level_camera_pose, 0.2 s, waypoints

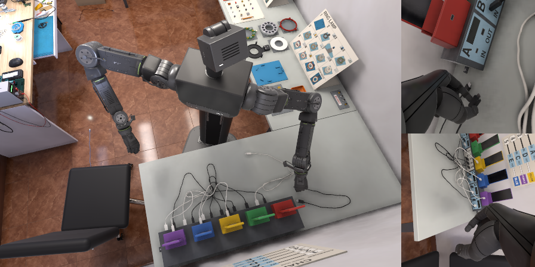R -364 1136 373, -29 90 -32, 74 0 -67, 15, tips 13 20 105, 13 59 105, 6 37 62, -8 34 55, -18 33 50. L 525 1284 204, 34 94 -5, 16 0 99, 3, tips 13 -28 104, 13 -51 105, 5 -38 54, -8 -36 48, -19 -34 44. Base. Camera 2103, -1 93 38, 100 1 0
R409784343471590468574500433015t500500500i500500500m500500500r500500500l500500500 L631821301534594495516500599003t500500500i500500500m500500500r500500500l500500500 B500500500

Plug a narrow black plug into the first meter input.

Rm500500499l500500499 L620820312534594497510500600001t500493498i501508498
